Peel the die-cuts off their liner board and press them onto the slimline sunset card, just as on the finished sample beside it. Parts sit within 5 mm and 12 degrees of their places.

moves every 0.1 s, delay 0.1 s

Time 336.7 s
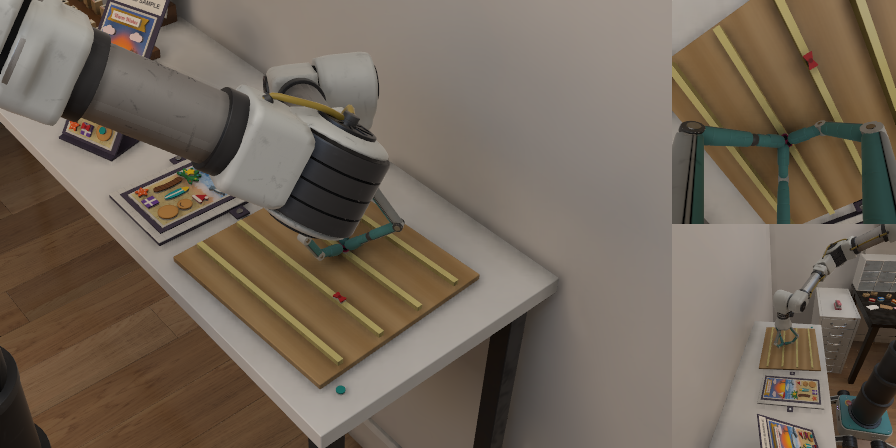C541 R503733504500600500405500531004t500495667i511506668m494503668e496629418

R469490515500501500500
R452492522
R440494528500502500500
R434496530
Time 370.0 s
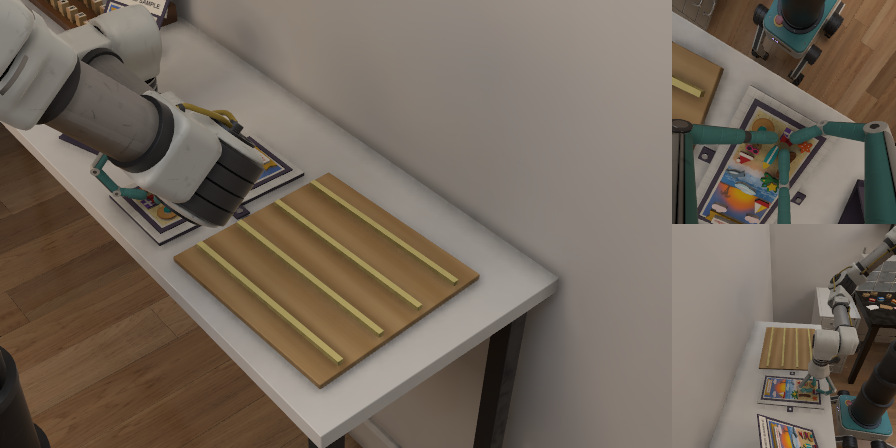C541 R431732531500600500436500577018t500485668i513508667m487508668e465651447

R499498501
hold
hold
R498499497498500500500t500496500i504502500m497502500
R496500494495500499500
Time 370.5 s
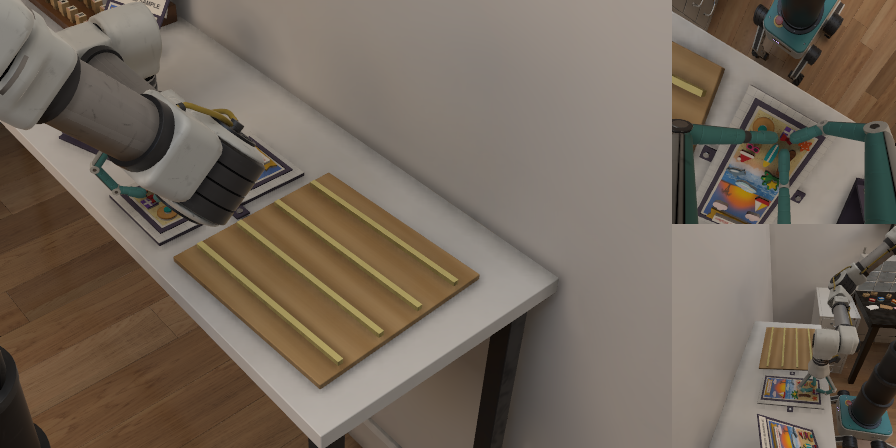C541 R431732531500600499436501577019t500484668i514508667m486508668e465651447

R495500492493500499500
R495500493493500499500
R496502495495500499500
R498504497
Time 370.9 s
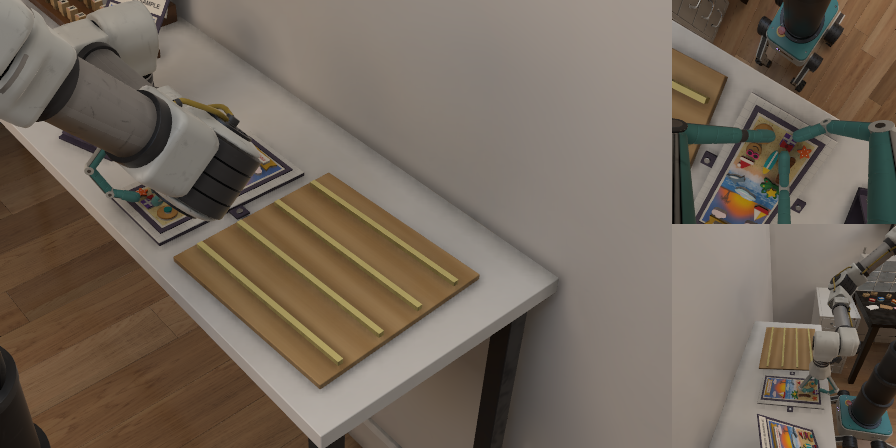C541 R430732529501600493436506577026t500481668i517510668m484510668e464650450

R498505498
R499504499
R498503500
hold
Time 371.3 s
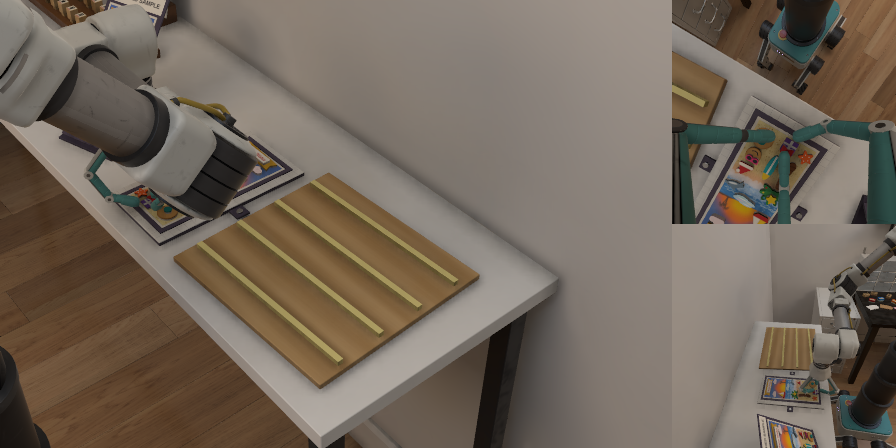C541 R430734528501600492436507577026t500481668i517510668m484510668e463651450

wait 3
R499500500
Rm499500500
hold
R499500500
hold
hold
R499500500
hold
R499501500m499500501
hold
hold
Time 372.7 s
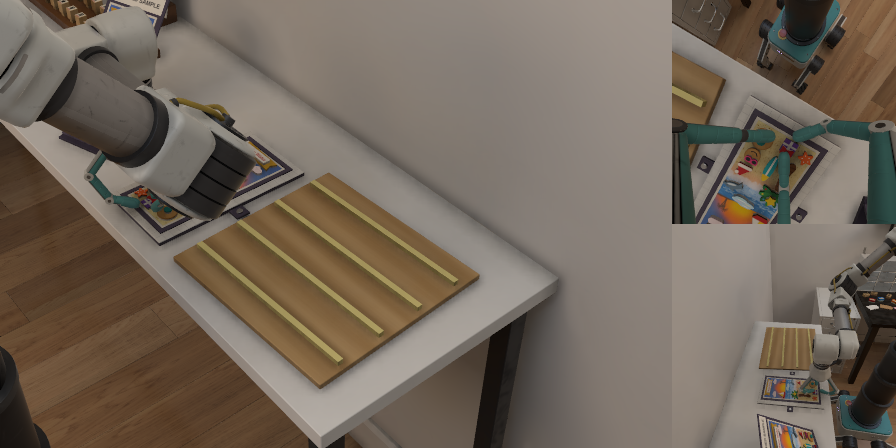C541 R430734528501600492436507577026t500481668i517510668m484509667e463651450

R499499499
R500496500
R501496502
R501496506
R500499506
R500502504
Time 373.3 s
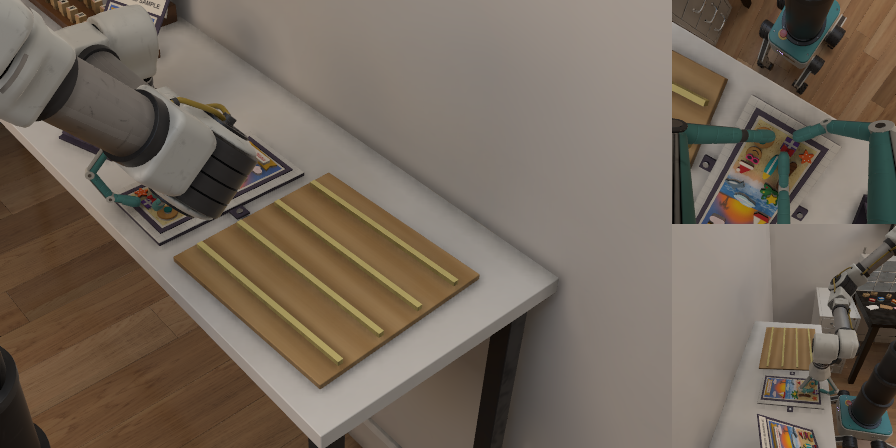C541 R430734529501600492436507577026t500481668i517510668m483510668e463650451

R499504502
R499504500m501500500
R499502499
R498501498
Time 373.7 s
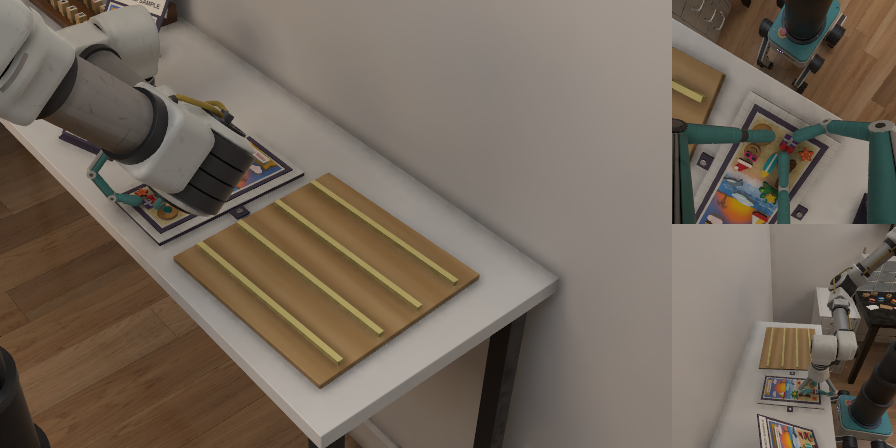C541 R430735529501600492436507577026t500481668i517510668m483510668e463651451

R498500497
hold
R498499498
R498498499
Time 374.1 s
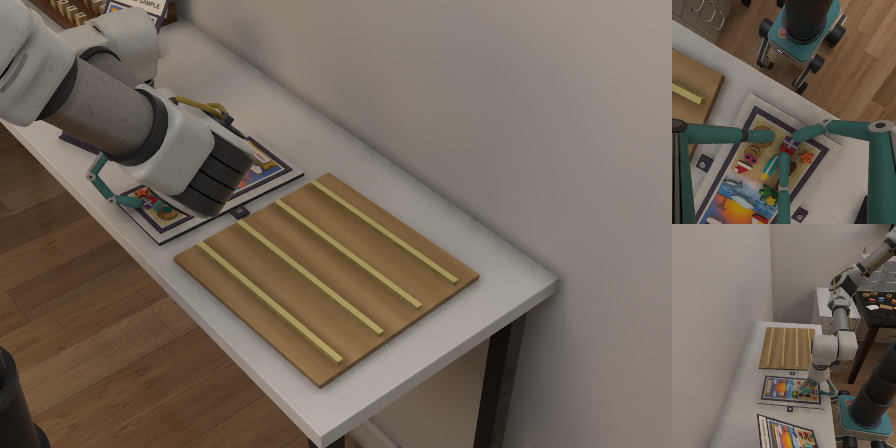C541 R430735529501600492436507577026t500481668i517510668m483510668e463651450

R499494501m501500499
R500490503
R501490505503500500500
R501493506505500501500
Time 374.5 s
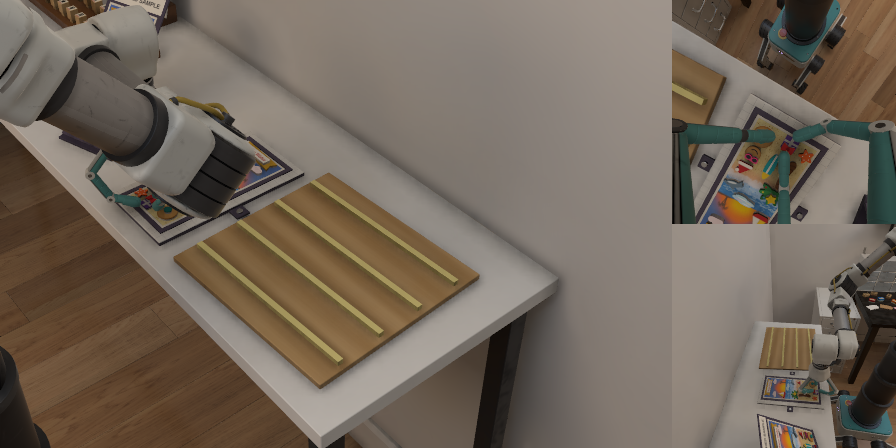C541 R430733529501600492436507577026t500481668i517510668m484510667e463650451

R502497505507500501500
R501498504506500501500
R501499502505500501500
hold
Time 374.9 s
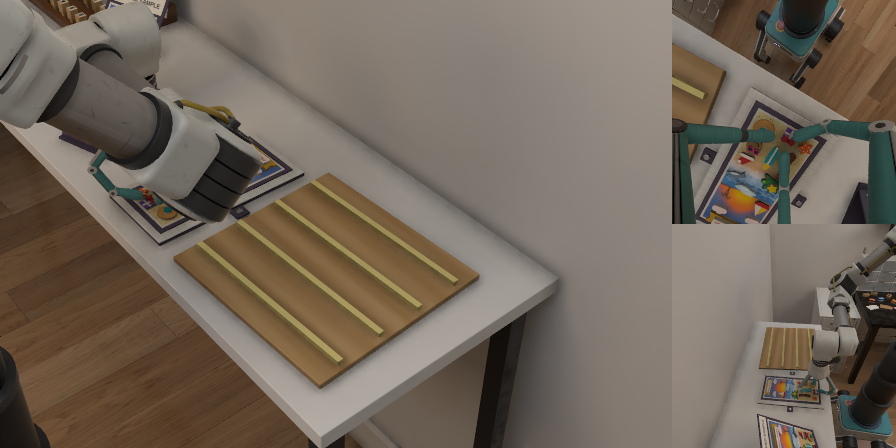C541 R431732531500600498436501577026t500481668i517510668m484510667e465651448

R499499501
hold
hold
hold
hold
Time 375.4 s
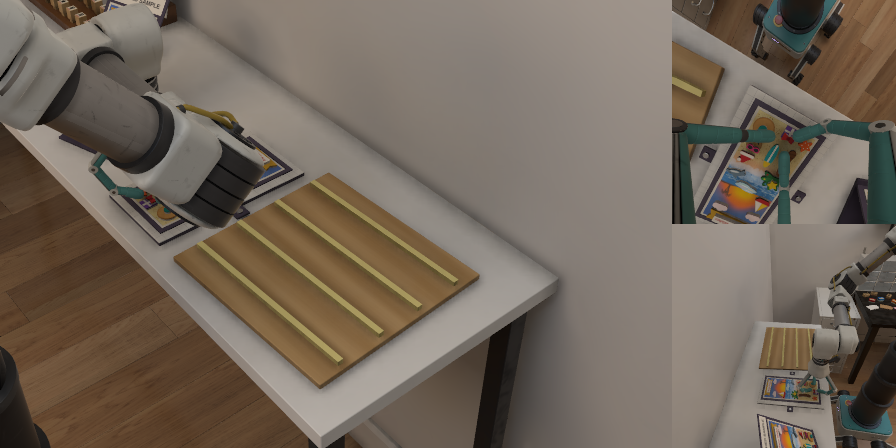C541 R431732531500600500436500577026t500481668i517510668m484510667e465651447

R494500504501500502500
R489500507502500504500
R486500510502500506500e498499503
R486500510502500506500
R490502508502500505500
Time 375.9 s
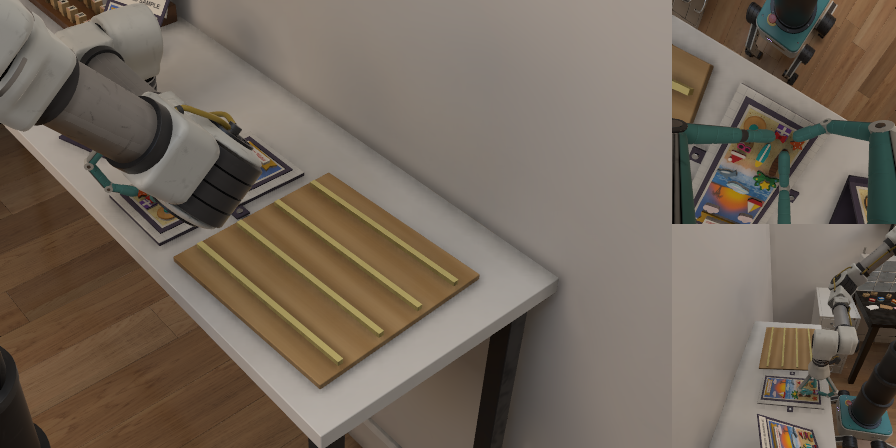C541 R427732534495600502436495577026t500481668i517510668m484510667e465651448

R493504504
R496505501
R498504500
R499503500
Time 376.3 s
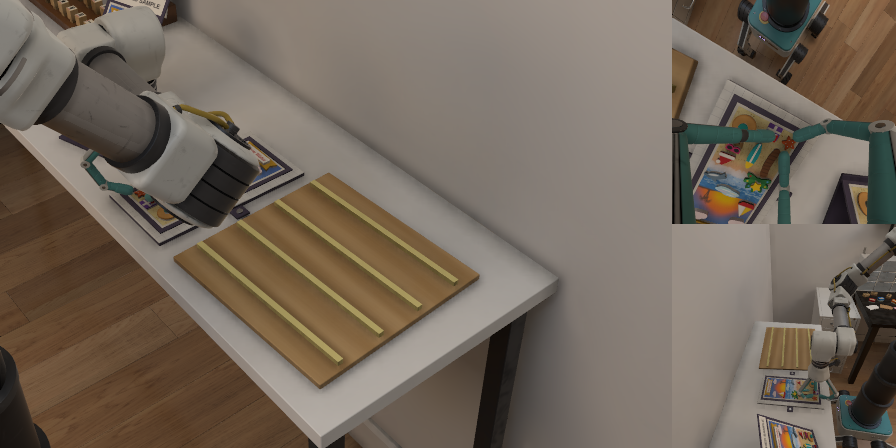C541 R426734535492600503436492577026t500481668i517510668m484510667e464651448

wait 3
Rt500499501
hold
R499501501
hold
R499502500t500498501
hold
Rt500498502
hold
hold
R499499500
R498497500
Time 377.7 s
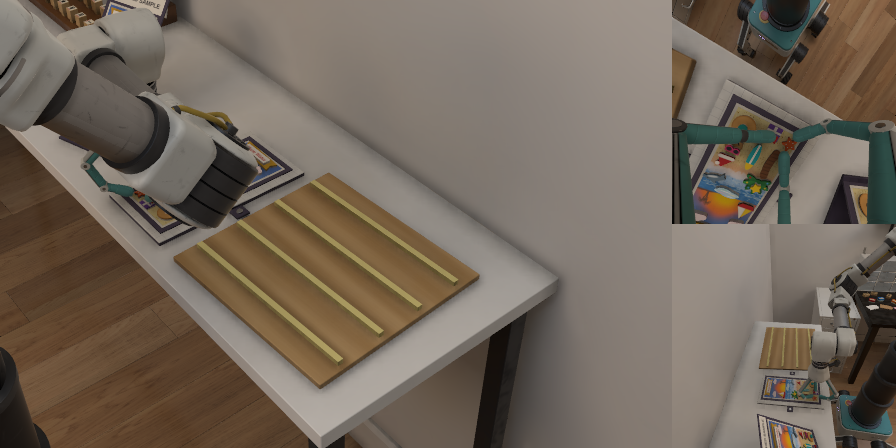C541 R426734535492600503436492577025t500481667i517510668m484510667e464652448

R495497499
R492498498t500498502
R492500498
R494503499t500501500
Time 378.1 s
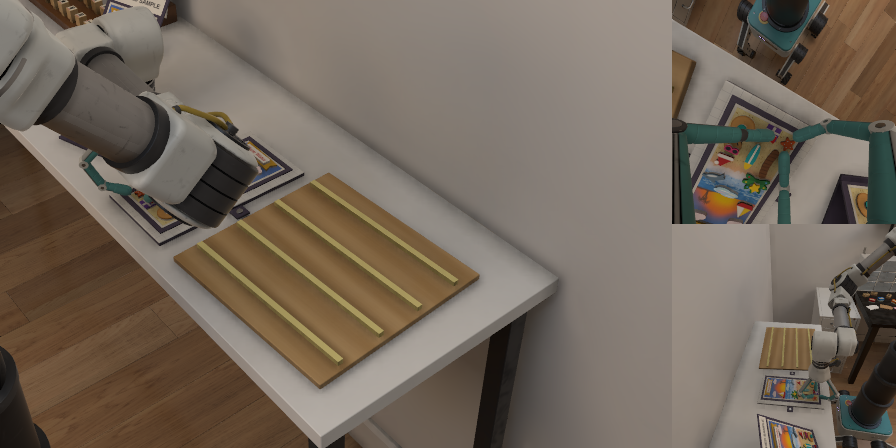C541 R425734535492600503436492577027t500479669i517510668m484510667e463652448

R497503500t500502498
R499503500
R500502500
R501501500
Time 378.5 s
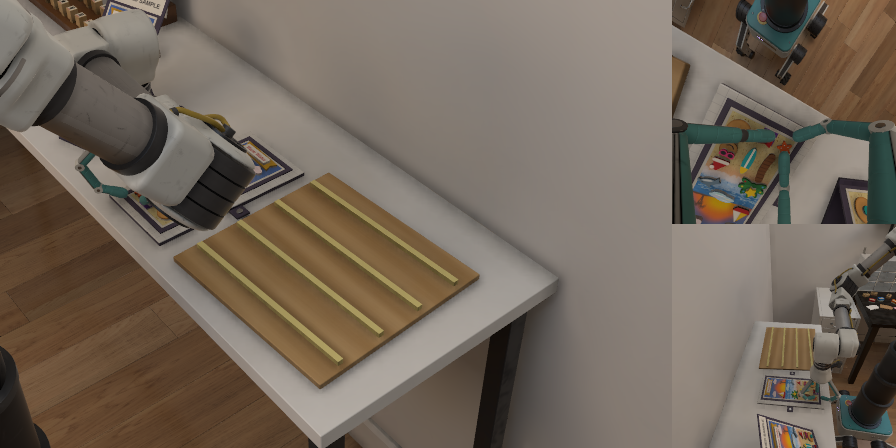C541 R424735535492600503436492577026t500481668i517510668m484510667e463652447

R502500500
hold
R501499501
hold
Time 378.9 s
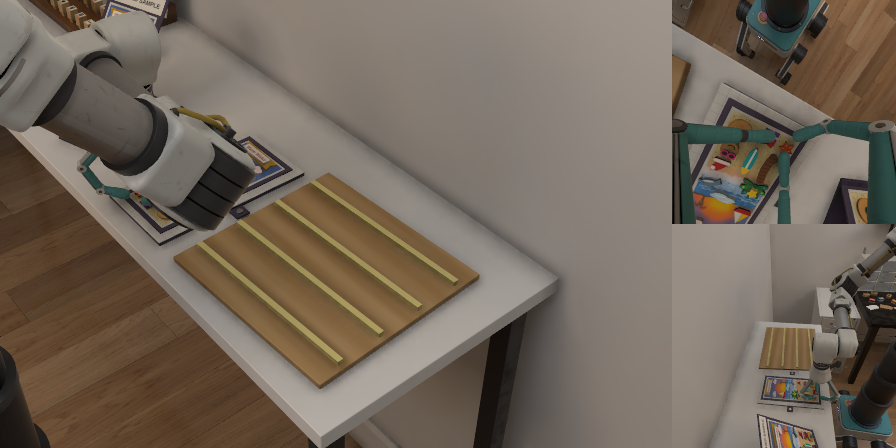C541 R425735535492600503436492577026t500481667i517510668m484510667e463652447

R498494500
R497490499500500499500
R503490496499500497500
R511493493498500495500
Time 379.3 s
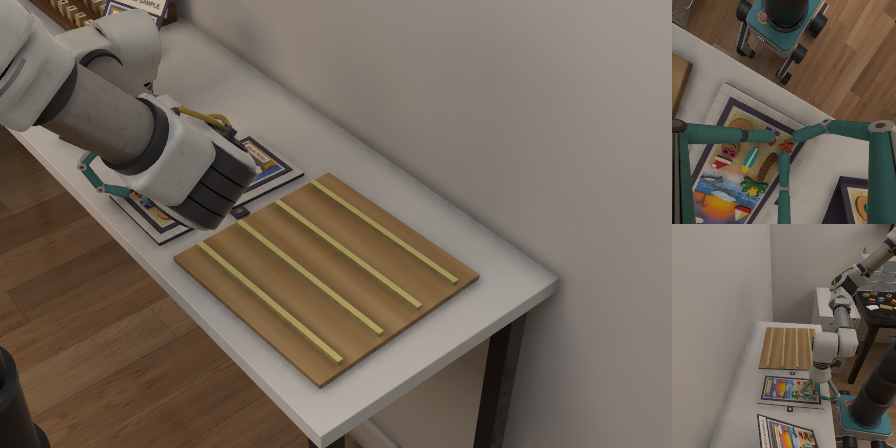C541 R424733534492600503436492577026t500481667i517510668m484510667e464652447

R516496492497500493500
R517498492497500493500
R511499495
hold
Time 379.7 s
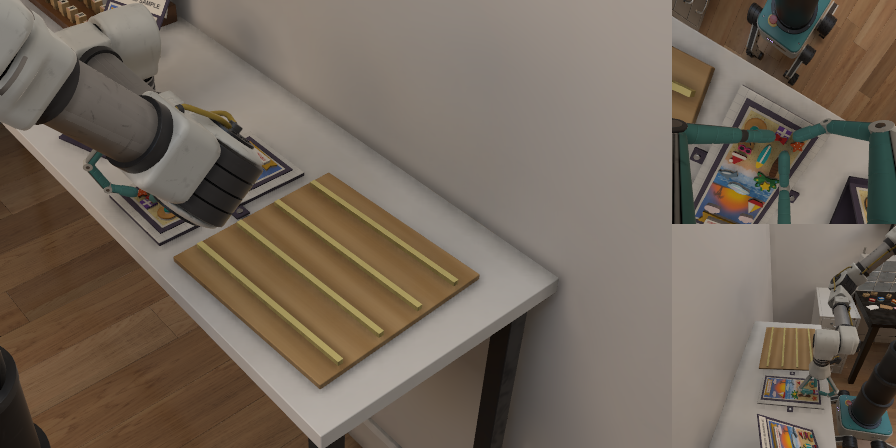C541 R430732532499600501436499577026t500481667i517510668m484510667e465651447

hold
hold
hold
R499493500
R500486500
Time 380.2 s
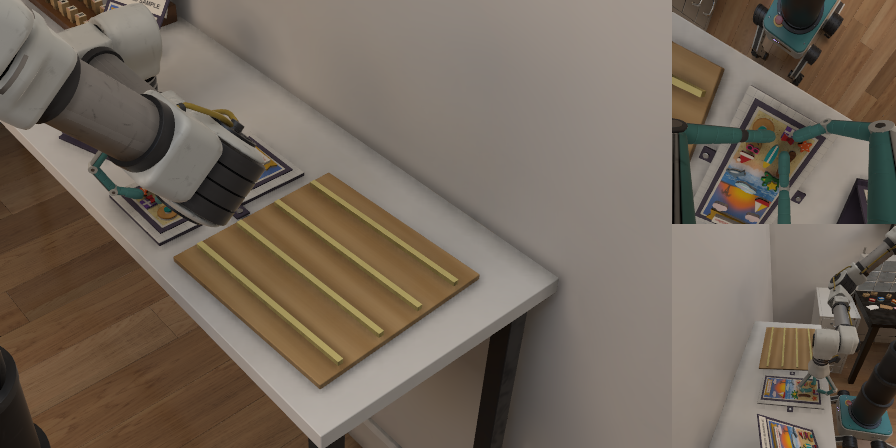C541 R431732531500600500436500577026t500481667i517510668m484510667e466651447

R502480501
R504476501
R510465502
R514453503
